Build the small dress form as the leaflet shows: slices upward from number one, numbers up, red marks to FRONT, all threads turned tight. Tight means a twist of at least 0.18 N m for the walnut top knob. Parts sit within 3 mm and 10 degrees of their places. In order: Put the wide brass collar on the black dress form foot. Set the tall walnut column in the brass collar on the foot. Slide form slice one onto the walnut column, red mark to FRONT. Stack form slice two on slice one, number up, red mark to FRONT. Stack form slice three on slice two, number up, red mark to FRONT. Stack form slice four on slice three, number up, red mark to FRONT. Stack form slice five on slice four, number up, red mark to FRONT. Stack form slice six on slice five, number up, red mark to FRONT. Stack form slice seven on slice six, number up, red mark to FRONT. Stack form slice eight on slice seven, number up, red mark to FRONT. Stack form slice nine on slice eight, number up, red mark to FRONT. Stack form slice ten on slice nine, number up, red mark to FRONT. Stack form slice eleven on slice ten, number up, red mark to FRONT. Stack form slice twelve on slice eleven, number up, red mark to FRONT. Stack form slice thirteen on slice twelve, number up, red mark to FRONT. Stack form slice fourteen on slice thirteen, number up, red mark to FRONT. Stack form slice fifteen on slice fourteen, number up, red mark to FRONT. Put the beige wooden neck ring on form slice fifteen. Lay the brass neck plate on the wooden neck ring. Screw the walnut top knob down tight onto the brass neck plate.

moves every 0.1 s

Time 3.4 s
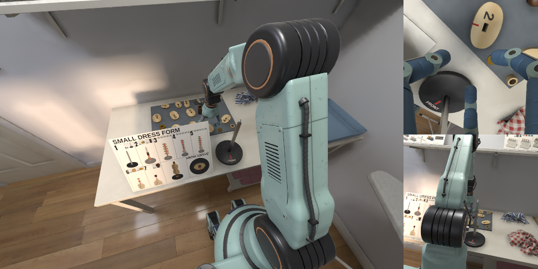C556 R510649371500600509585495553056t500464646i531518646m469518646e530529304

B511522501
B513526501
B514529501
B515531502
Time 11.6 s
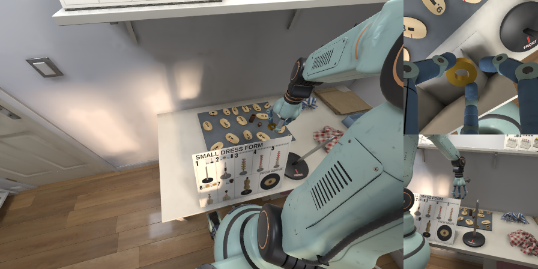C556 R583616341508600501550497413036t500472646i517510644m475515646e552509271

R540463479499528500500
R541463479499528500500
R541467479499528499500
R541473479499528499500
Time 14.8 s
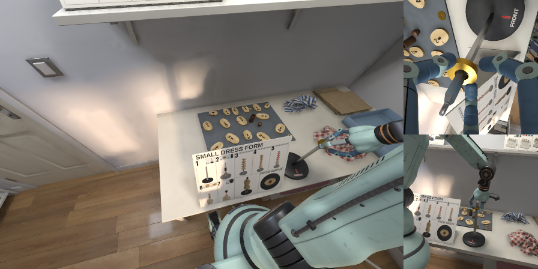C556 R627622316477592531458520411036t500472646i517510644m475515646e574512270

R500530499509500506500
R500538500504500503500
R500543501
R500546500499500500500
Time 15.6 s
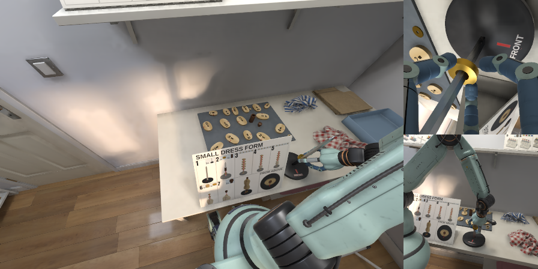C556 R626656317474590535457522412035t500472646i517510644m475515646e597527280

R501537500499501499500
R501528500
R500518500
R500510501t500504499m505493498
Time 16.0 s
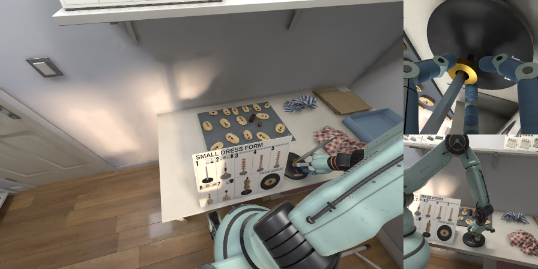C556 R626670316475590534457521412035t500472646i517510644m475516646e605535284

Rt500501500m502498500
Rt500499500i501501500m499500500
Rt500497500i503502500m497501500
R501500500
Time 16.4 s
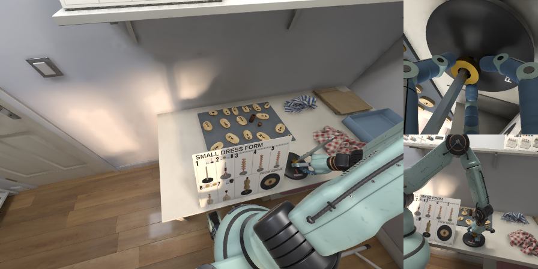C556 R626670317475591534457521412039t500470646i519511644m473517647e605535285

hold
Rt500498500i505503502
Ri506503502m500499500
Rt500494500i510506502m496501500
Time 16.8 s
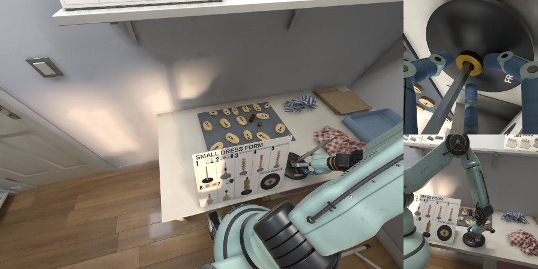C556 R627670316475591534457521412046t500468646i524514645m472517647e605535285

R500498500i508505501
R500496500i506503501
Ri503502501
hold
hold
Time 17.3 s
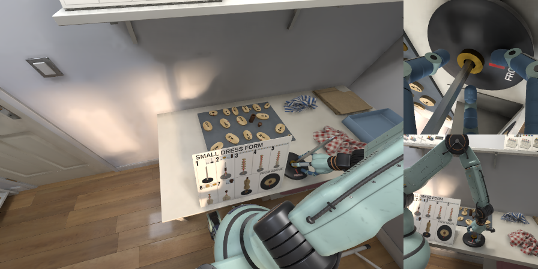C556 R627669316475591534457521412057t500463646i531518647m468518647e604535284

R500498499i501500500
R501495498
R505492492
R511491486
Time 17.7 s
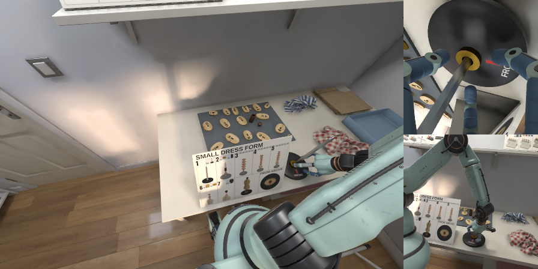C556 R628667315475591534457521412057t500463646i532518647m468518647e604533283

R517491477
R522492470
R525493465
R527494464
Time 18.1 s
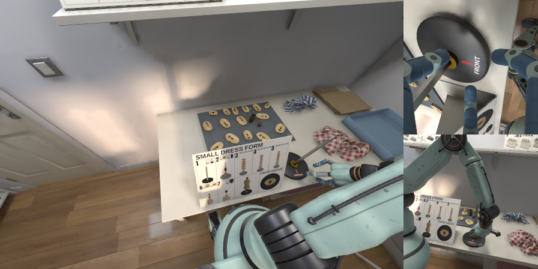C556 R638664301475590535457522413058t500463646i532518647m468518647e608532275

R524495472500498500500
R520495485500496500500t500504500i495497500m505497500
R513495506499494500500
R506495526499491500500t500504500m505497500
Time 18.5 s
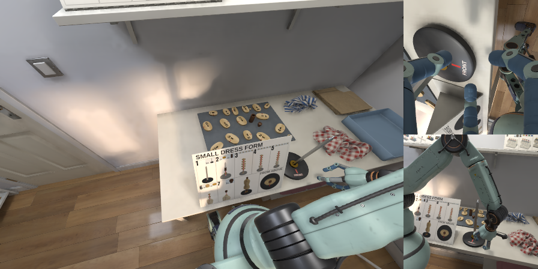C556 R645661299472590533463521410049t500467646i528516647m472516647e611534271

R499495544500489500500t500501500i499499499m502499499
R496495555501487500500t500504499i495497498m506497498
R494495559501486500500t500503500i499499500m501500500
R493495559500487501500i496498499m504498499
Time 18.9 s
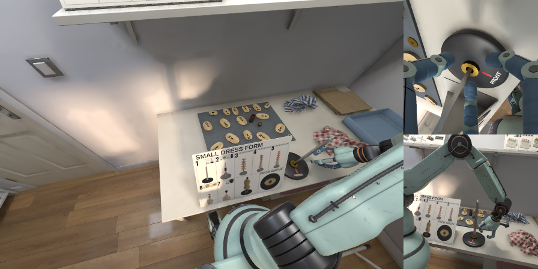C556 R643659321466590527481521404042t500470646i525514646m475514646e609538282

R492495558500487501500t500504499i494497498m506497498
R490495557501486500500t500500501i501501501m498501501
R484496554501487500500
R477497552501487500500t500498501
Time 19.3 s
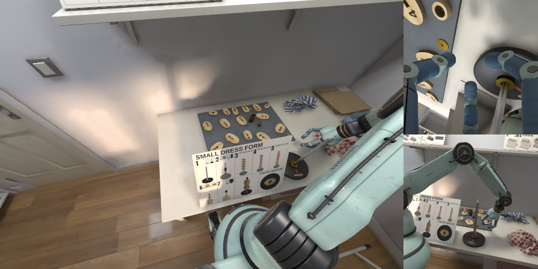C556 R637657345461590519501521402042t500470647i525514646m475514647e606545295

R470498548501487500500
R464499544501487501500
R461499543501487501500
R461499544501487500500
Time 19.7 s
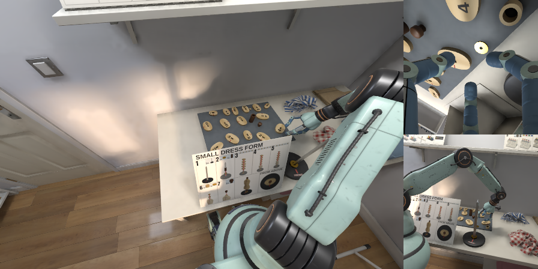C556 R622657365457590511521522405044t500470647i526515647m474515647e599549306

R460499544501486500500
R461499543501486501500
R460500543500487501500
R461500541500487500500
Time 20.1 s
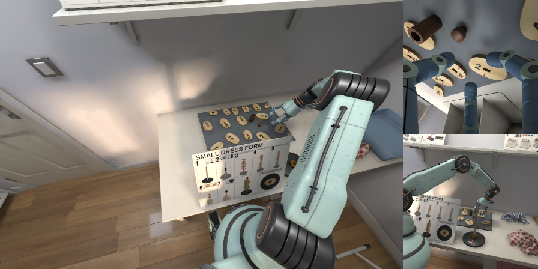C556 R604657383455589502540522411044t500470647i526515647m474515647e591558317

R463502538501487500500
R465503535501487501500
R470505528500488501500
R475505521500490501500
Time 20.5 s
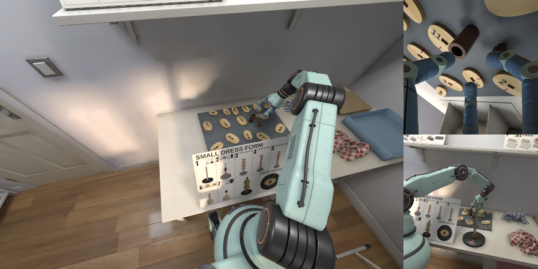C556 R590658397455589493556522420044t500470647i526515647m474515647e584570326

R483504513501493501500
R490503507501496500500
hold
R499501501
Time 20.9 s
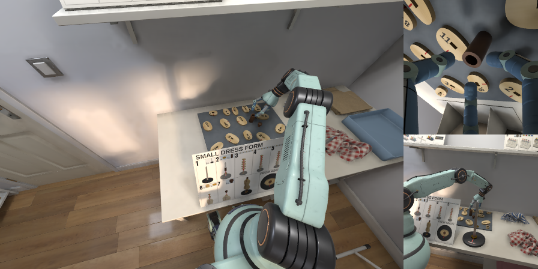C556 R586659400456589491560523424044t500470647i526515647m474515647e582576329

hold
hold
R501504500
R501509500
R501514500
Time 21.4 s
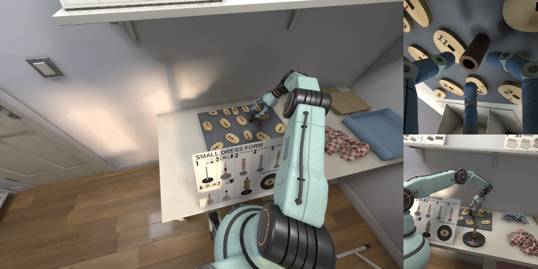C556 R587662400456589491560523424044t500470647i526515647m474515647e582577329

R501517501
R501516500
R501511500t500506500i494497500m506497500
R500507500t500513500i489494500m511494500
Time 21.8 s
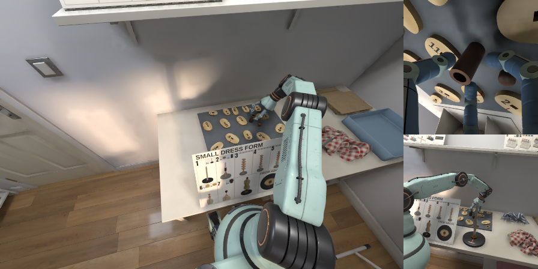C556 R587667400456589491560523424042t500471647i525515647m475515647e582581330

R499504500i489494500m511494500
R499502500t500502499i497498499m503498499
Rt500502497i498499497m505495496
hold
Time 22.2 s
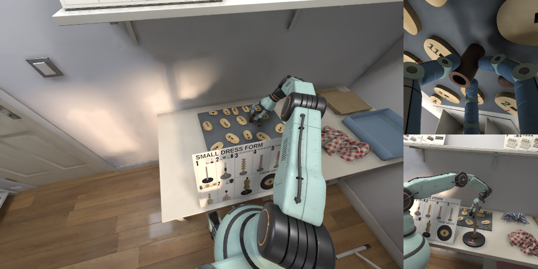C556 R587669400456589491560523424028t500476646i516510645m481513647e582582330

Rt500508498i495497498m507493497
hold
hold
hold
hold
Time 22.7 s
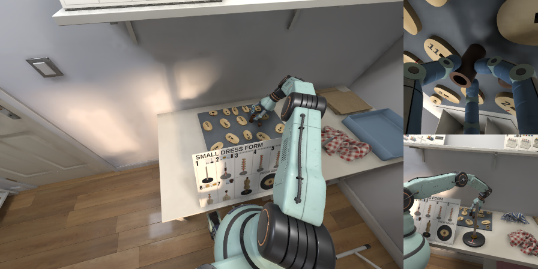C556 R587668400456589491560523424024t500478647i512507644m481514647e582582330

R500497500m506491497
R500493499
R502484494500502500500
R506475488500505500500
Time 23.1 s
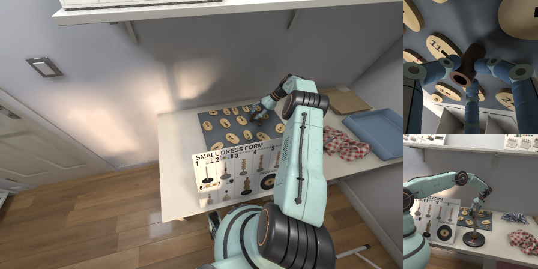C556 R587665399455589492559523423023t500478647i512507644m481513647e582578329

R510467480500508500500
R514462473500511500500
R516458467500513500500
R517457464500514500500
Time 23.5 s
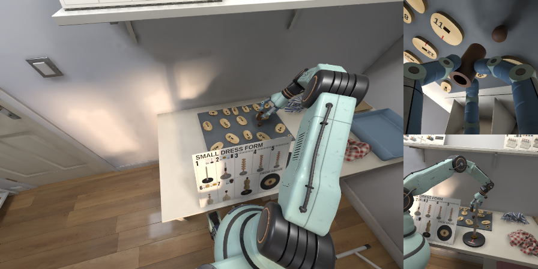C556 R592649388455589500547523415023t500478647i512507644m481513647e583555319

R517458463499515501500
R517458463499515501500
R517458464499514500500
R517458464499514500500
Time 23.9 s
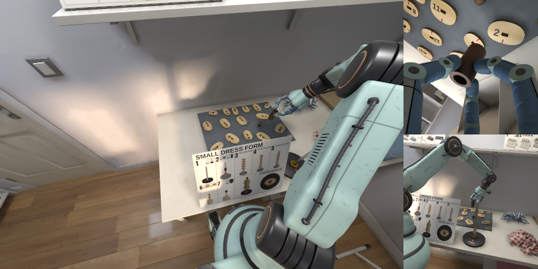C556 R600631372456589510526523406023t500478647i512507644m481513647e582534304

R517458464499515500500
R517459464499515500500
R516459464499514500500
R516458464500514500500
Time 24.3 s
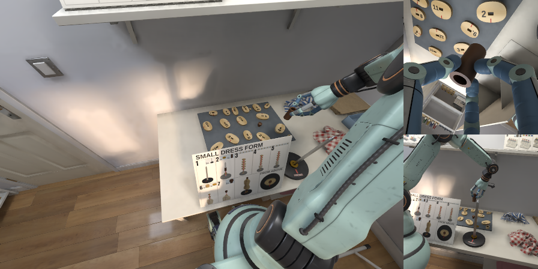C556 R607612357459589520504523403023t500478647i512507644m481513647e577521287

R516458464500515500500
R517459463499515500500
R517464463499514501500
R518470462499514501500m505491497
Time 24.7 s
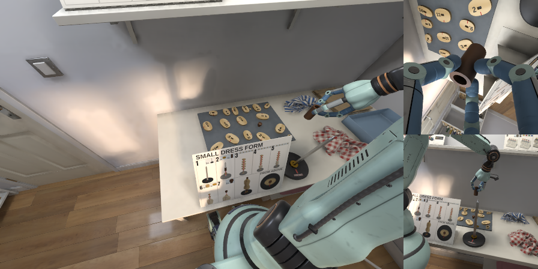C556 R615595341464589529482523404023t500478647i512507644m481513647e570512274

R518480460499515500500
R518489460499515500500
R517495462499513500500
R515499468499510500500
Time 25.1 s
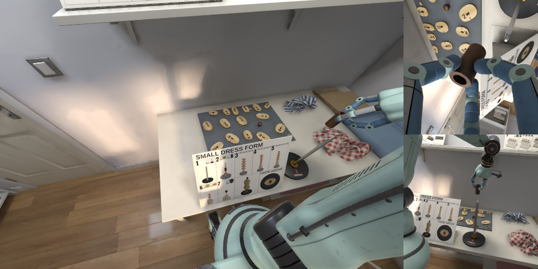C556 R623589324471589535461523411023t500478647i512507644m481513647e565509265

R511500477500507500500
R507500486500505500500
R503501493
R501501498
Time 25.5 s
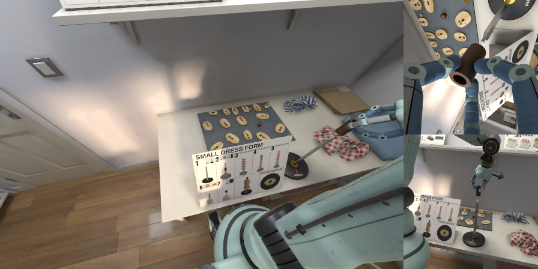C556 R626589317474589538454523414023t500478647i512507644m481513647e564508263

hold
hold
R500504501499500499500
R501508501
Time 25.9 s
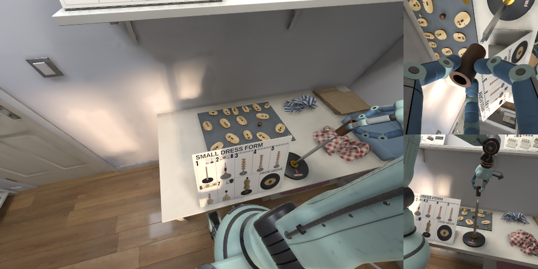C556 R626590317474589537454523414023t500478647i512507644m481513647e564508263

R501510501
R501510501500500499500
R500511500
R499510500
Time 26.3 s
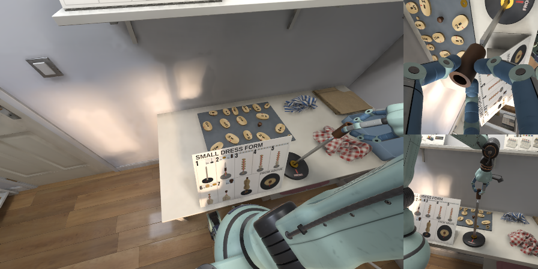C556 R626594317475590537455523414023t500478647i512507644m481513647e565508263

R500511500
R501512500
R500515500
R500519500
